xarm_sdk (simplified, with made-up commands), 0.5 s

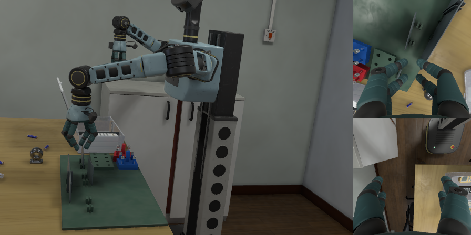R 272 -419 272, 0 0 -100, 0 100 0, 112, tips 19 -66 131, 19 66 131, -19 66 131, -19 -66 131. L 509 339 110, 0 -1 -100, 92 38 -1, 16, tips 19 16 131, 19 -16 131, -19 -16 131, -19 16 131. Base. Camera 623 1634 525, -31 -92 -23, -95 29 10
right.set_servo_cartesian([272.2, -419.1, 272.1, 179.9, -0.1, 180.0])
right.set_gripper_position(850)
right.move_thumb(18.6, -65.9, 131.1)
right.move_index(18.6, 65.7, 131.2)
right.move_middle(-18.6, 65.7, 131.2)
right.move_ring(-18.6, -65.7, 131.2)
left.set_servo_cartesian([508.9, 338.7, 109.8, -179.4, 0.7, 112.3])
left.set_gripper_position(125)
left.move_thumb(18.5, 16.4, 131.1)
left.move_index(18.6, -16.3, 131.3)
left.move_middle(-18.6, -16.1, 131.0)
left.move_ring(-18.6, 15.7, 130.8)
base.move(0.0, 0.0, 0.0)

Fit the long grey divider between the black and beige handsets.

right.set_servo_cartesian([272.4, -418.9, 272.1, 180.0, -0.1, 180.0])
right.move_thumb(18.6, -65.8, 131.2)
left.set_servo_cartesian([540.9, 439.0, 103.8, -179.9, 0.0, 88.8])
left.set_gripper_position(129)
left.move_thumb(18.5, 16.3, 131.2)
left.move_index(18.6, -16.4, 131.2)
left.move_middle(-18.6, -16.2, 130.9)
left.move_ring(-18.6, 15.8, 130.8)
base.move(0.0, 0.1, 0.0)
